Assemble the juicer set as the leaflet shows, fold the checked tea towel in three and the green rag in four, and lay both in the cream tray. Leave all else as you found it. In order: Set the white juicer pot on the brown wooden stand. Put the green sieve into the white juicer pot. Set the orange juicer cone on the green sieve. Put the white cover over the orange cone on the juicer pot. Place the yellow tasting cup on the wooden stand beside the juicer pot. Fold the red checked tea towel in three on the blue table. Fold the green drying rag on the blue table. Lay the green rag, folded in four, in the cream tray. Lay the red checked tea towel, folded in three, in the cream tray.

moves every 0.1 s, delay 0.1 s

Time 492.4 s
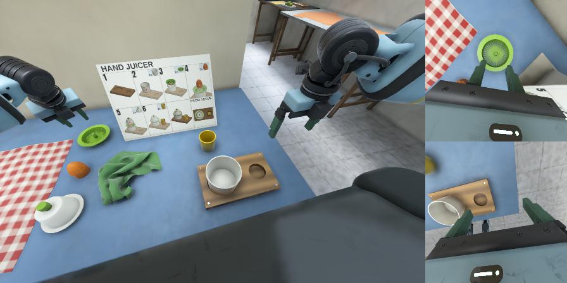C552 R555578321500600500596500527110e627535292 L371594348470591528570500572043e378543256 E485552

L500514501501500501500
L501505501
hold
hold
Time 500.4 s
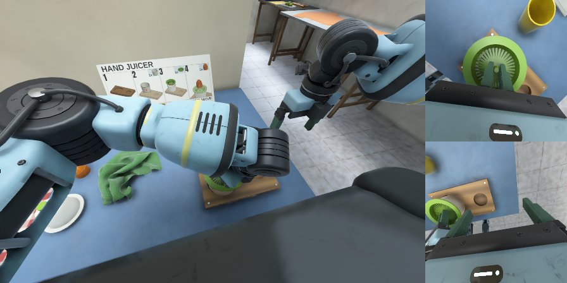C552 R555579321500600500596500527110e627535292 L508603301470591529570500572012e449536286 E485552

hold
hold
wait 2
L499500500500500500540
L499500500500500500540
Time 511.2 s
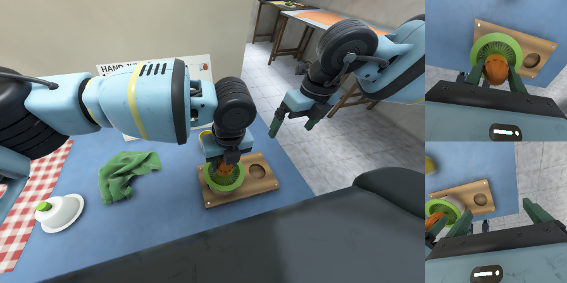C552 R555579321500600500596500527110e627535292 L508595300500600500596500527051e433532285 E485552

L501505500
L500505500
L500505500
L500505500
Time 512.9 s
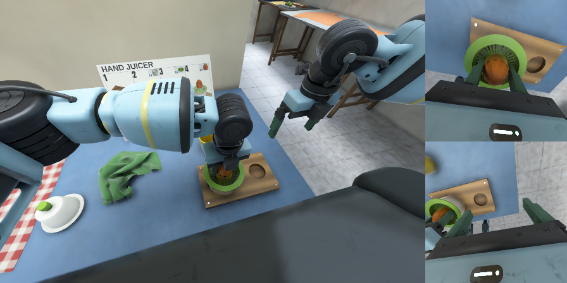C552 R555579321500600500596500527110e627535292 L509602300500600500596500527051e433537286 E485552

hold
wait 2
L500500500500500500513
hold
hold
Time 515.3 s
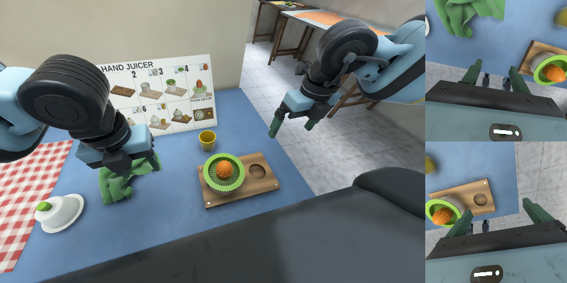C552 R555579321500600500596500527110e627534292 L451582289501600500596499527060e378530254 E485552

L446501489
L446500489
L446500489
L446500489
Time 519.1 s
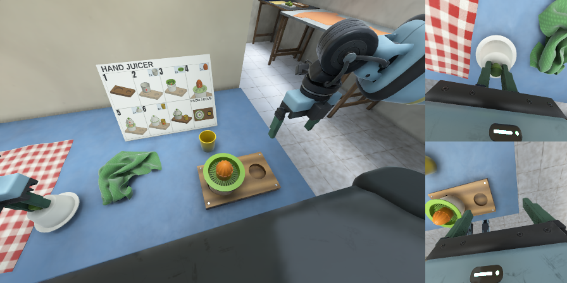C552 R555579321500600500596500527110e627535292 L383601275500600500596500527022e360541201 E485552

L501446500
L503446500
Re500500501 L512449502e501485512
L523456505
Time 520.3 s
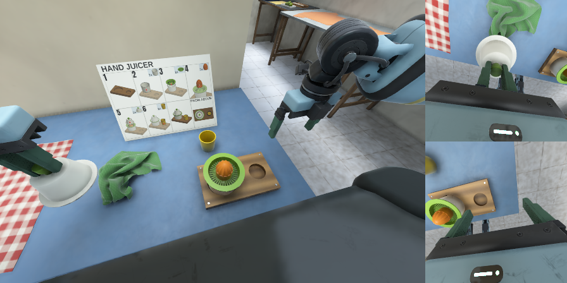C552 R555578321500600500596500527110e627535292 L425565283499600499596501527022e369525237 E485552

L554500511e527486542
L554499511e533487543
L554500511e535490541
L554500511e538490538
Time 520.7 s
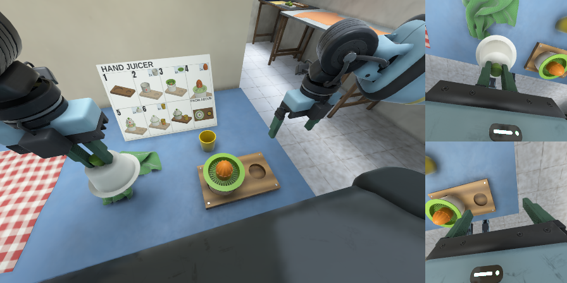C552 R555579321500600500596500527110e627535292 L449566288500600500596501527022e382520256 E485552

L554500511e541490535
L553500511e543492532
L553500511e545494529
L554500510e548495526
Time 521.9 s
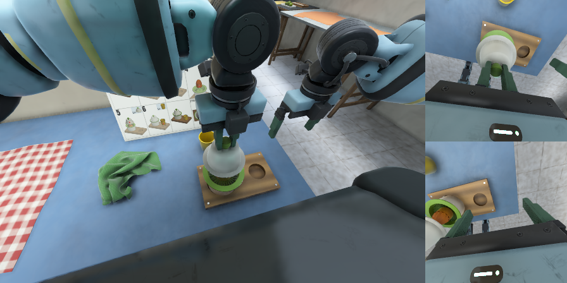C552 R555578321500600500596500527110e627535292 L508570300500600500596500527022e433517282 E485552

L499501500
hold
hold
hold
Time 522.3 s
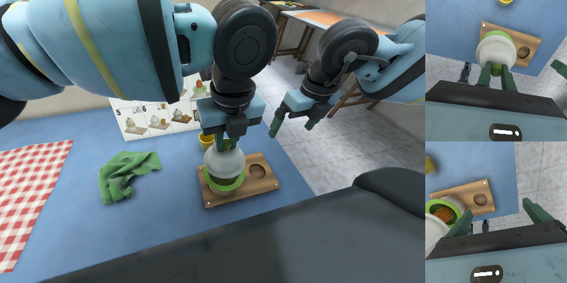C552 R555578321500600500596500527110e627535292 L508571300500600500596500527022e433517282 E485552

L501507500
L502515499
L502521499
L501522499
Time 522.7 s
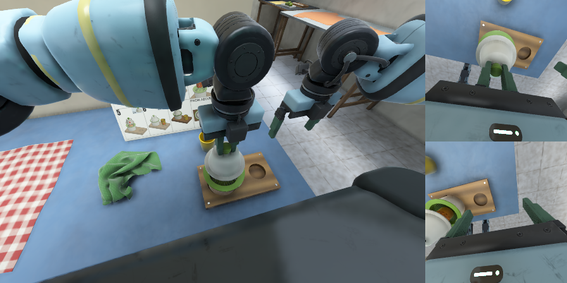C552 R555578321500600500596500527110e627535292 L508576300500600500596500527022e433520283 E485552

L500519500
L500514500
L500508500
L500502500
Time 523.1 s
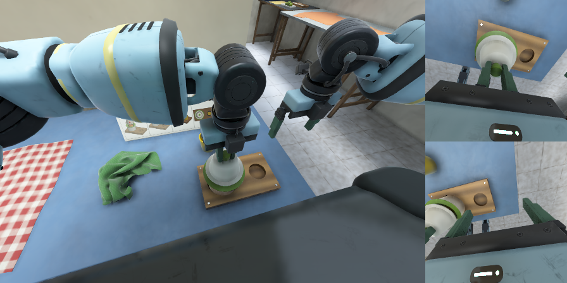C552 R555578321500600500596500527110e627535292 L508583300500600500596500527022e433523284 E485552

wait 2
L500501500
L500503500
L500504500
L500505500
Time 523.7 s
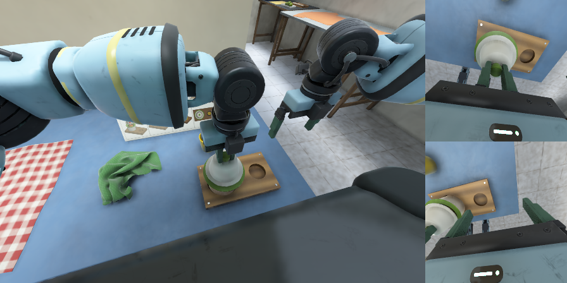C552 R555578321500600500596500527110e627535292 L508584300500600500596500527022e433524284 E485552

L500505500
L501505500
L501504500
L500504500
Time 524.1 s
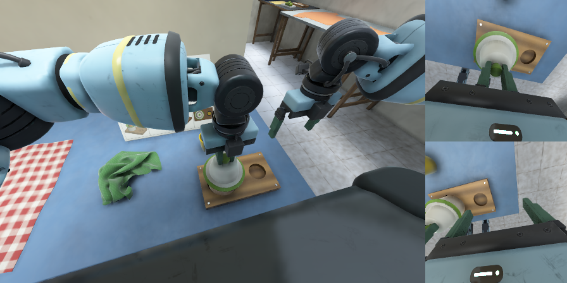C552 R555578321500600500596500527110e627535292 L509586300500600500596500527022e433525284 E485552

L500505500
L500505500
L500500500
hold
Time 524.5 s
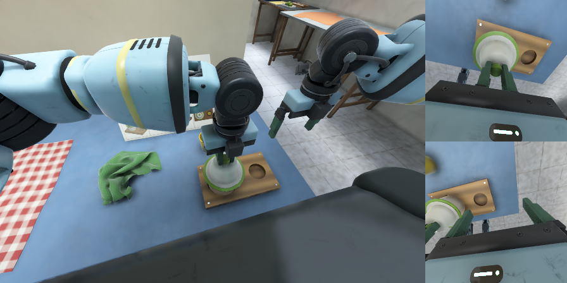C552 R555578321500600500596500527110e627535292 L508587300500600500596500527022e433526284 E485552

hold
hold
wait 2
L500500500500500500534
hold
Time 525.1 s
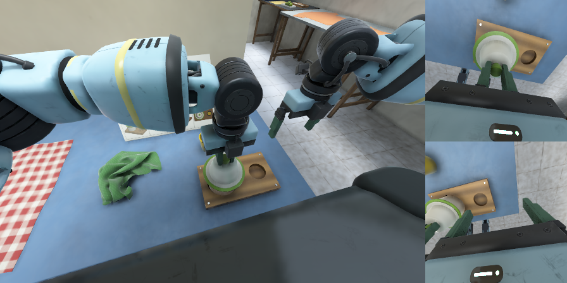C552 R555578321500600500596500527110e627535292 L508587300500600500596500527025e433526284 E485552

hold
hold
hold
hold
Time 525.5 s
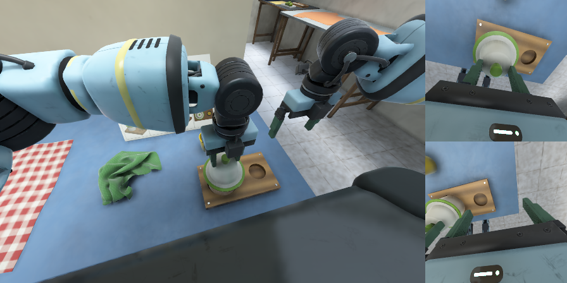C552 R555578321500600500596500527110e627535292 L509587300500600500596500527056e433526284 E485552

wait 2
R487500504500495500488 L500486500
R472499509500490500500 L498472499500501500500
R459499514500486500500 L489468498500505500500
R452499516500482500500 L479473496500509500500
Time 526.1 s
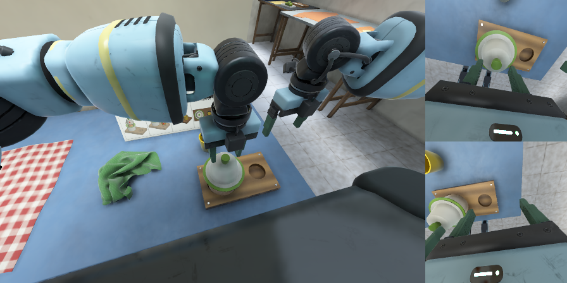C552 R545578325500600500592500539098e618534300 L507577300500600500597500524056e431521283 E485552

R448499517500481500500e454494532 L469484495500513500500
R448499517500481500500e452492528 L463495493500517500500
R449499516500481500500 L460500493500519500500
R449499516500482500500 L460501493500519501500e463503488
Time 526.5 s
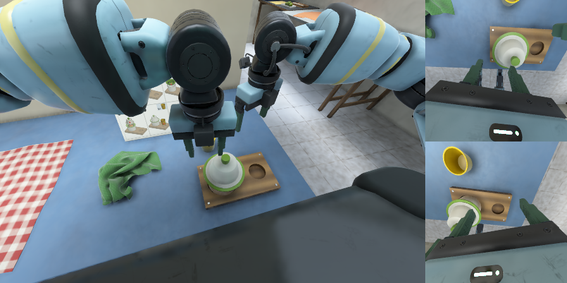C552 R522578332500600499577500564098e597531313 L492573297501600500600499500056e416521279 E485552

R449499517500482500500 L460501492499518501500
R450501516501481501500 L460501492499518500500
R456509514501482501500 L459501492500518500500
R464518512500485500500 L460500492500518501500
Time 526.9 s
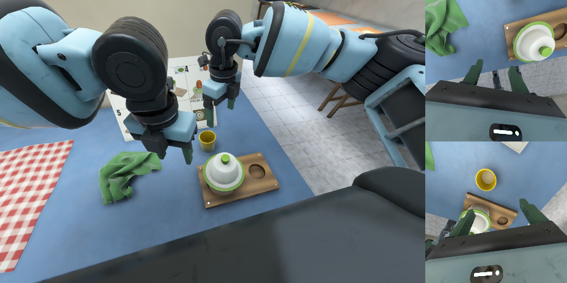C552 R500579338500600500556500583098e575532319 L474574293501600500596499472056e400524272 E485552

R477533509500491500500 L460500493500519501500
R489544505 L460501493500519500500e467506475
R497541502 L460501492500518500500e468505473
R499529500 L460500492500518501500
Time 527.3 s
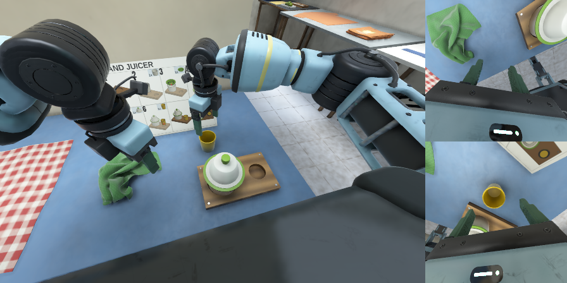C552 R494595340501600499549500587098e568540320 L456573290501600500584500446056e385527261 E485552

R500514500 L460500492500519501500
R500506500 L460501492500519500500
L460501493500518500500
L460501493500518501500
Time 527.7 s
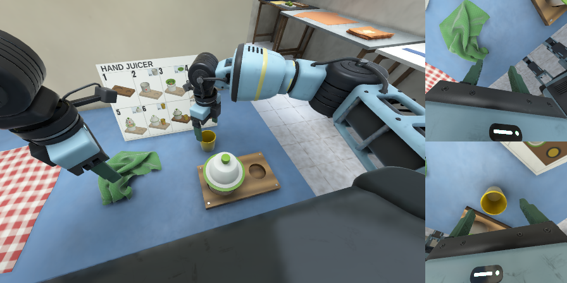C552 R493599340500600500549500587098e568542320 L439573286501600500566500424056e373531247 E485552

L460501492500519501500e481504466
L460501492500519501500
L460501492500518501500
L462501492499517500500
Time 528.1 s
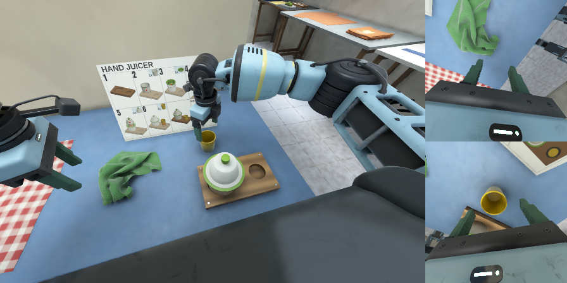C552 R493599341500600500549500587098e568543320 L421574283500600501542501409056e365534232 E485552

L470500494499514500500
L480500497500510501500
L490500499500505501500
L496500499
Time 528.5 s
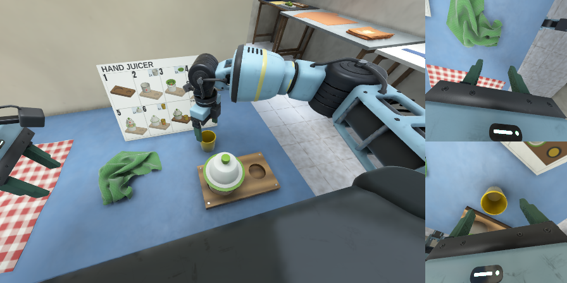C552 R493599341500600500549500587098e568543320 L411574281500600500527500404056e362536224 E485552

L499500500500500500500
hold
hold
hold
R500508498
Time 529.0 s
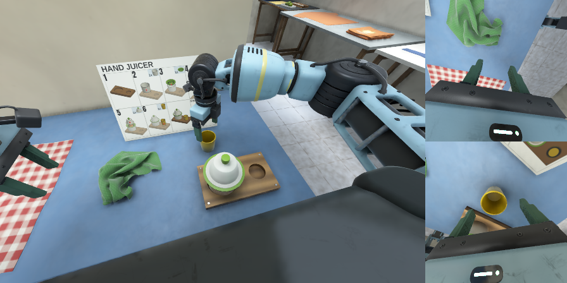C552 R493599341500600500549500587098e568542320 L411574281500600500527500404056e362536223 E485552

R499518496501500500500
R499525496
R500526498
R500523500
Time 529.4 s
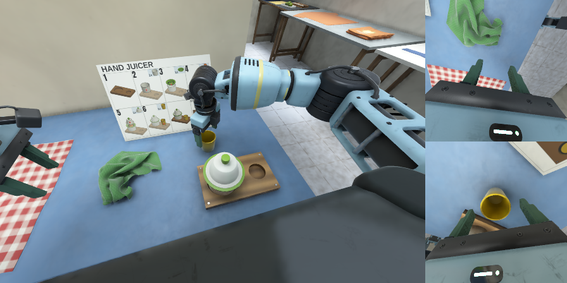C552 R493609339500600500549500587098e568547320 L411574281500600500527500404056e362536224 E485552

R500517501
R500509500
hold
hold
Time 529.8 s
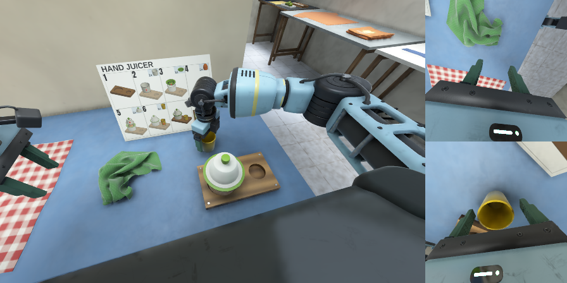C552 R493613339500600501549500587098e568550319 L411574281500600500527500404056e362536224 E485552

hold
R500500500500500500460
R500500500500500500460
R500500500500500500460
R500500500500500500460
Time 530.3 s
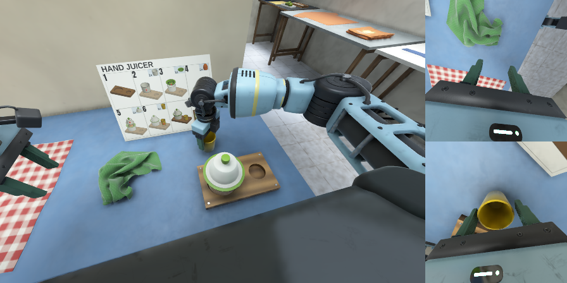C552 R493613339500600501549500587065e568550319 L411574281500600500527500404056e362536224 E485552

R500500500500500500460
R500500500500500500490
R500500500500500500490
R500500500500500500490
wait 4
R500487500
R500473500
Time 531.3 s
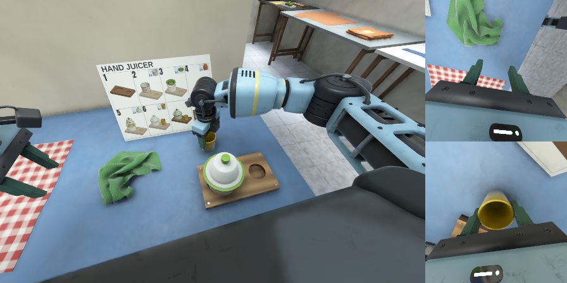C552 R493611339500600500549500587064e568549319 L411574281500600500527500404056e362536223 E485552

R500459501
R500452500e500473501
R499448500
R499448499
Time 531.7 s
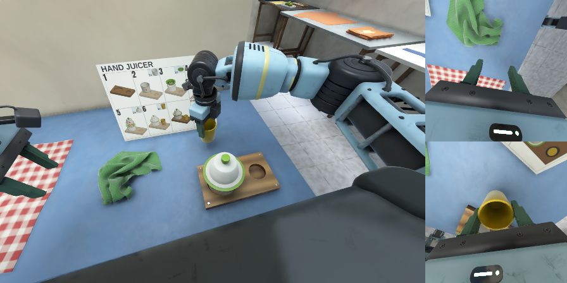C552 R493591339500600501549499587064e569538320 L411574281500600500527500404056e362536223 E485552

R500448499
R503450498
R511454493499499500500
R521460486499497500500
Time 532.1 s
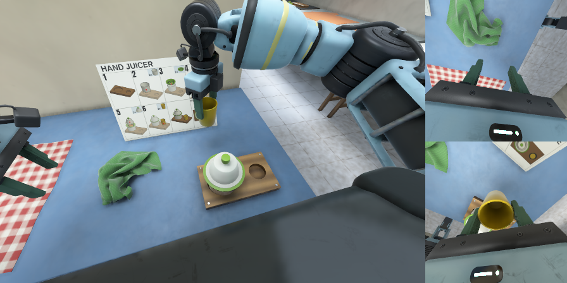C552 R495569338500600500549500587064e570527318 L411574281500600500527500404056e362536223 E485552

R531474479500495500500
R539487474500493500500e541495492
R542496471500492500500e546497489
R543499471499493500500
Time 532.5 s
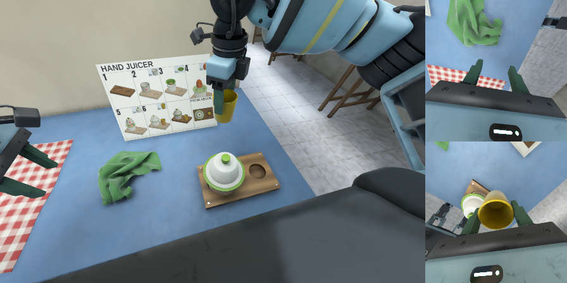C552 R511562327499600501540499592064e586524315 L411574281500600500527500404056e362536223 E485552

R542500471499493500500
R542502470499493499500
R541508471499492499500
R538516473499492500500
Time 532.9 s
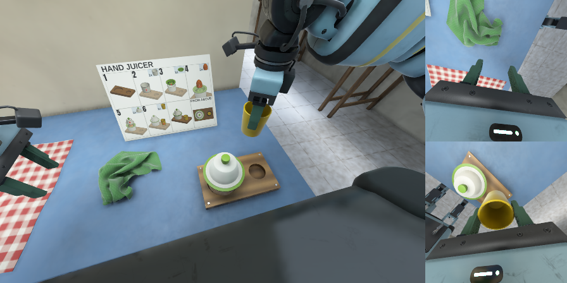C552 R530563315500600501529499596064e605527308 L411574281500600500527500404056e362536224 E485552

R529531480499495500500
R519543488e523517486
R509549494
R502550498
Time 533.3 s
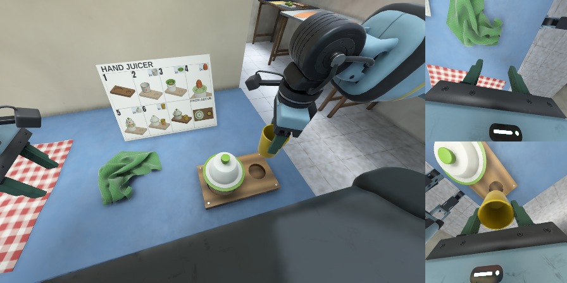C552 R539580309500600500525500597064e616535302 L411574281500600500527500404056e362536223 E485552

R500551500
R500548500501500500500
R500537499
R500524499
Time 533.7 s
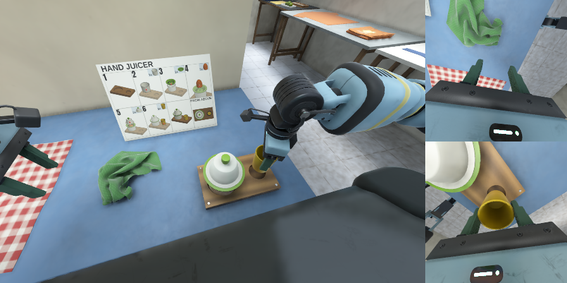C552 R539600308500600500525500597064e616545302 L411574281500600500527500404056e362536223 E485552

R500512500500500500500
R500505501
hold
hold
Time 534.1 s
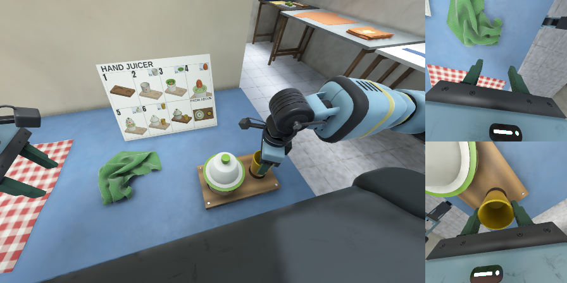C552 R539603309500600500525500597064e616546302 L411574281500600500527500404056e362536224 E485552

hold
R500501500
R500503501
R501505501
R501505501
R500505501
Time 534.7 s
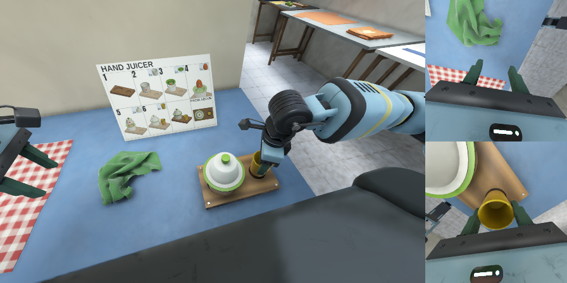C552 R539605309500600500525500597064e617547301 L411574281500600500527500404056e362536223 E485552

R500506500
R500506500
R500505500
R500505500e498498501
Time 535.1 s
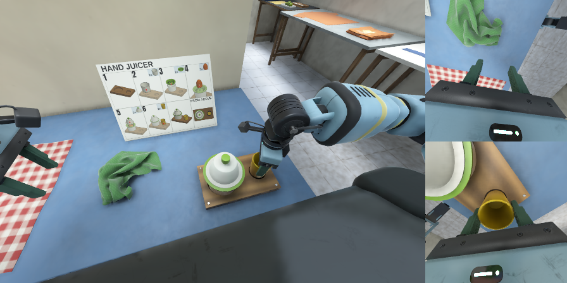C552 R539607309500600500525500597064e616548301 L411574281500600500527500404056e362536224 E485552

R500506500
R500505500
R500505500
R500505500
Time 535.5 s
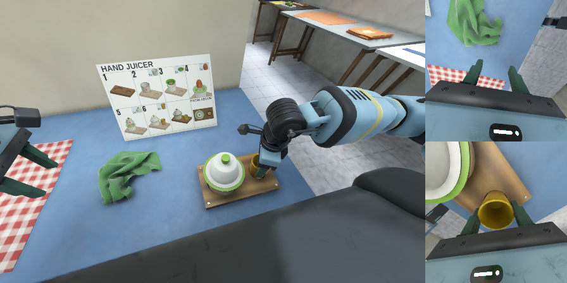C552 R539610309500600500525500597064e616548302 L411574281500600500527500404056e362536224 E485552

R500506500
R500506500
R500500500
hold
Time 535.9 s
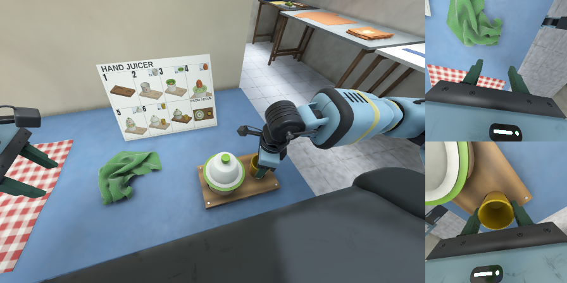C552 R539611309500600501525499597064e616549302 L411574281500600500527500404056e362536224 E485552

hold
hold
hold
hold
